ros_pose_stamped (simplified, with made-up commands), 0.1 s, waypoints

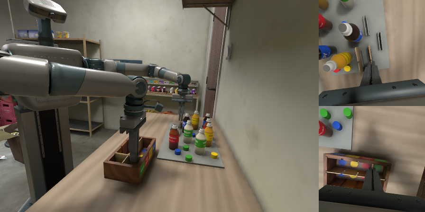R 616 38 859, 0 0 -100, 40 -92 0, 3. L 522 568 856, 0 0 -100, -90 -43 0, 3. Base. Camera 978 -325 1180, -56 79 -24, 81 59 4
right_pose: {position: {x: 0.6161, y: 0.0383, z: 0.8587}, orientation: {x: -0.979, y: -0.205, z: 0.001, w: 0.001}}
right_gripper: {position: 0.0029}
left_pose: {position: {x: 0.5223, y: 0.5675, z: 0.8557}, orientation: {x: -0.845, y: 0.534, z: 0.000, w: 0.001}}
left_gripper: {position: 0.0029}
base: {forward: 0.0000, left: 0.0000, turn_left: 0.000}

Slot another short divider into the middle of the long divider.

right_pose: {position: {x: 0.6157, y: 0.0376, z: 0.8550}, orientation: {x: -0.980, y: -0.201, z: -0.001, w: 0.000}}
right_gripper: {position: 0.0169}
left_pose: {position: {x: 0.5219, y: 0.5676, z: 0.8533}, orientation: {x: -0.847, y: 0.531, z: -0.002, w: 0.000}}
left_gripper: {position: 0.0000}
base: {forward: -0.0007, left: -0.0002, turn_left: 0.000}
